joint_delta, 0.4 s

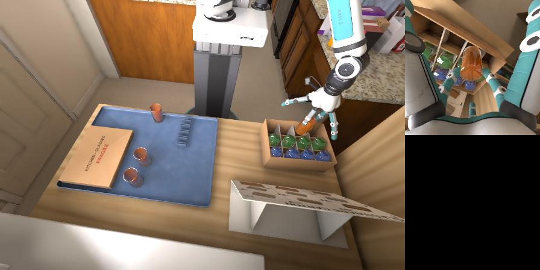R joints -49 45 94 0 41 -20, 435 434 964, 0 0 -100, 37 93 0, 158, tips 0 -118 127, 111 -36 129, 16 25 153, -69 95 129, -31 -11 153. Torso joints 806. Base. Camera 986 47 1552, -56 -6 -83, -14 99 2

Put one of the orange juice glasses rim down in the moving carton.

R499511497500493499499t500500500i500500500m496496499r500500499l505503499 B500500500
